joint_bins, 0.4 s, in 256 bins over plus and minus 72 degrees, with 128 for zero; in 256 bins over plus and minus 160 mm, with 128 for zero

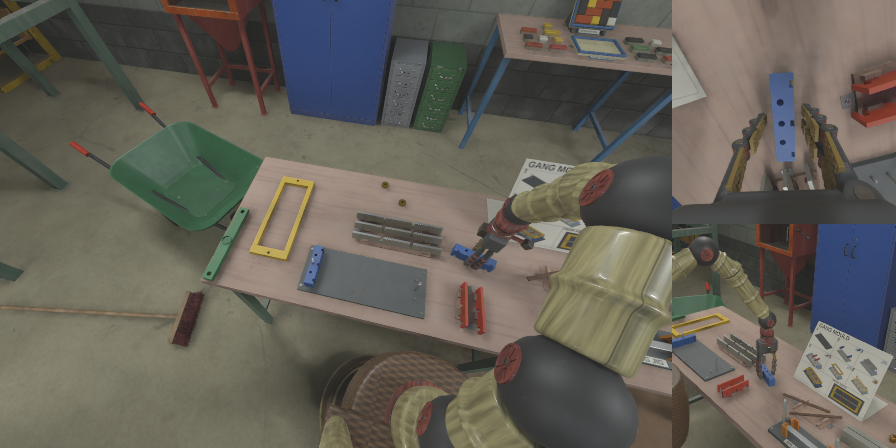R joints 14 21 32 94 -1 33 -91, 565 -133 35, 0 -1 -100, -98 22 0, 56. Torso joints 255. Base. Camera 45 210 872, 51 16 -85, 30 -95 0

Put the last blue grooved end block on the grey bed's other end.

128 128 128 128 128 128 128 45 128 128 128 128
